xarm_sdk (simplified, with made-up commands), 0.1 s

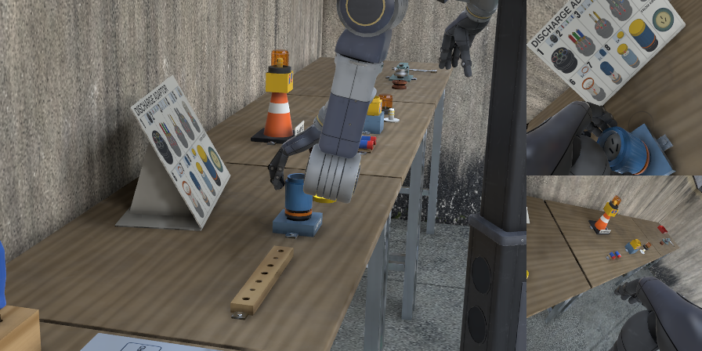R 495 -163 1190, 0 0 -100, 100 0 0, 96, tips 15 -12 123, 21 106 124, 4 106 125, -13 107 122, -28 104 102. L 421 223 962, 0 0 -100, -50 -86 0, 67, tips 15 -6 124, 21 -88 125, 4 -88 125, -12 -88 122, -27 -90 109. Base. Camera -1304 766 1494, 93 -25 -27, -25 -97 1
right.set_servo_cartesian([494.9, -162.8, 1190.3, -179.9, -0.1, 89.9])
right.set_gripper_position(850)
right.move_thumb(14.9, -12.0, 123.1)
right.move_index(21.1, 105.6, 124.2)
right.move_middle(3.9, 106.3, 125.3)
right.move_ring(-12.6, 106.7, 121.6)
right.move_little(-28.2, 104.3, 102.2)
left.set_servo_cartesian([420.9, 223.4, 961.9, -179.9, 0.0, -30.1])
left.set_gripper_position(589)
left.move_thumb(14.8, -6.3, 124.4)
left.move_index(21.0, -87.8, 125.3)
left.move_middle(3.5, -87.8, 124.8)
left.move_ring(-12.2, -88.3, 122.0)
left.move_little(-27.2, -89.5, 109.1)
base.move(0.0, 0.0, 0.0)

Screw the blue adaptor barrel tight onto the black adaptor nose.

right.set_servo_cartesian([494.6, -163.1, 1190.5, -180.0, -0.1, 89.9])
left.set_servo_cartesian([420.7, 222.9, 961.9, -180.0, 0.0, -30.3])
left.move_thumb(14.9, -5.8, 124.4)
left.move_index(21.0, -87.7, 125.2)
left.move_middle(3.5, -87.7, 124.8)
left.move_ring(-12.1, -88.5, 122.0)
left.move_little(-27.2, -89.7, 109.0)
base.move(0.0, -0.2, 0.0)
